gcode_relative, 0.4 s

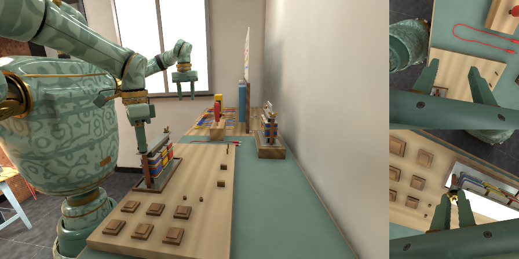R 401 -128 164, -1 0 -100, -60 80 1, 13. L 419 289 239, 1 0 -100, 100 1 1, 49. Base. Camera 665 -562 348, -24 93 -29, 97 23 -7

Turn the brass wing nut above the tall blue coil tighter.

T1 G91 G1 X0.6 Y-0.5 Z-0.1 A0.2 B0.3 C-13.5 S8.0
